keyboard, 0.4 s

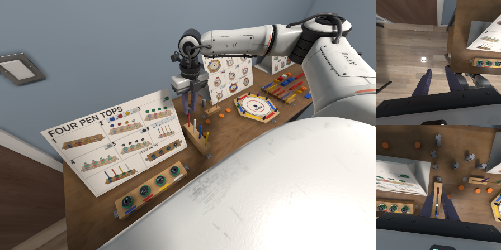R 8 390 409, 0 100 0, 86 0 52, 28. L -490 259 -85, 0 100 0, 70 0 72, 44. Base. Head -34 51. Camera 567, 0 77 63, 100 0 0

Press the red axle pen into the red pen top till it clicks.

R> a1 f16 w1
